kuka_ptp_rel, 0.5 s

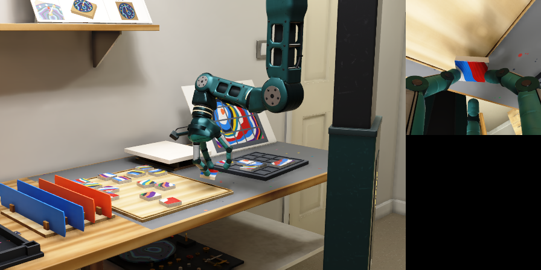R joints 22 -7 106 28 -105 98, 291 -70 80, -22 -16 -96, -34 -91 23, 46, tips 0 -30 153, 24 14 152, -32 19 152. Torso joints 823. Base. Camera -233 1374 479, 35 -92 -19, -93 -36 0

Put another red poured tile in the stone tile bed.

PTP_REL {A1 11.67, A2 -0.69, A3 6.32, A4 -20.08, A5 -4.86, A6 -53.68}
GRIP(31.6)
